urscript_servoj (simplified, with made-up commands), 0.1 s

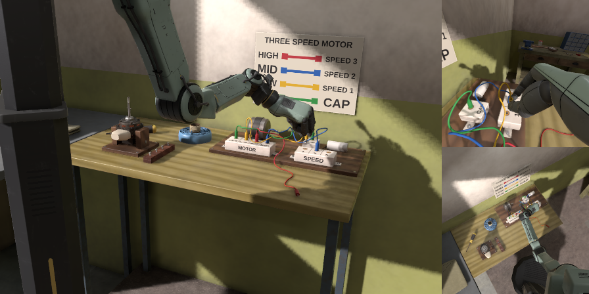R joints -34 18 78 -48 -71 104, 693 231 912, 49 17 -86, 55 -82 15, 0, tips 20 43 149, 22 68 151, 8 54 77, -14 51 68. Torso joints 741. Base. Camera -87 -927 1330, 36 87 -33, 93 -37 2
servoj([-0.5914, 0.3210, 1.3569, -0.8349, -1.2330, 1.8172])
rq_move(255)
set_thumb([0.020, 0.043, 0.149])
set_index([0.022, 0.068, 0.151])
set_middle([0.008, 0.054, 0.077])
set_ring([-0.014, 0.051, 0.068])
set_torso([0.741])
set_base([0.000, 0.000, 0.0000])

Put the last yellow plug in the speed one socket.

servoj([-0.5903, 0.3361, 1.3128, -0.8048, -1.2290, 1.9812])
rq_move(254)
set_thumb([0.021, 0.052, 0.146])
set_index([0.023, 0.059, 0.148])
set_middle([0.008, 0.054, 0.076])
set_base([0.000, 0.000, 0.0003])
